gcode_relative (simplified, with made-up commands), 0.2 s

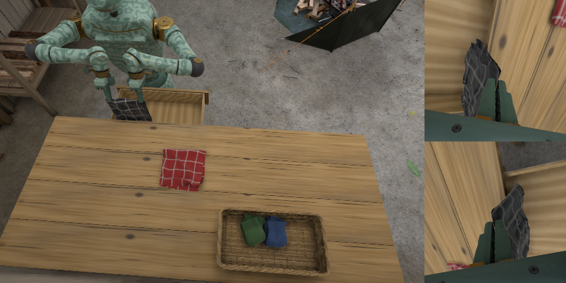R 510 -28 931, 37 0 -93, -93 -1 -37, 3. L 510 132 933, 36 0 -93, 93 0 36, 3. Base. Camera 1249 525 1900, -48 -2 -88, -6 100 1

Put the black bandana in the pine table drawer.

T1 G91 G1 X0.6 Y-0.2 Z-12.0 A0.2 B0.8 C0.0 S1.9
T2 G91 G1 X0.5 Y-0.6 Z-12.1 A0.0 B0.3 C0.1 S0.4
